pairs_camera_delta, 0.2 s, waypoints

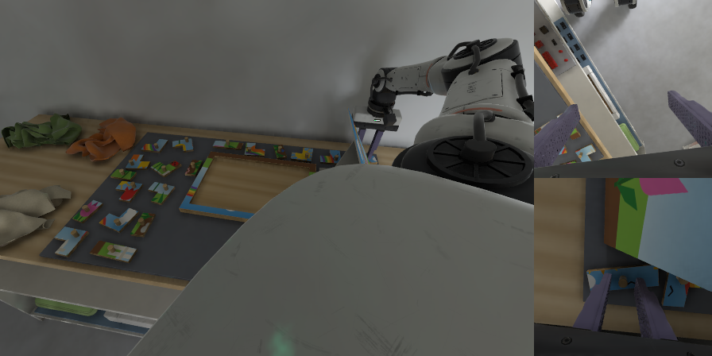R 322 -81 844, 1 67 74, -98 -14 14, 34. L -351 166 219, 0 72 70, -51 60 -62, 128. Base. Head -60 44. Camera 573, 0 -72 -70

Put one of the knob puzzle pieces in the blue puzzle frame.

R: position x=+1 y=+5 z=+5 grip=-7 | L: position x=+0 y=+0 z=+0 | base forward=+0 left=+0 turn_left=+0.0
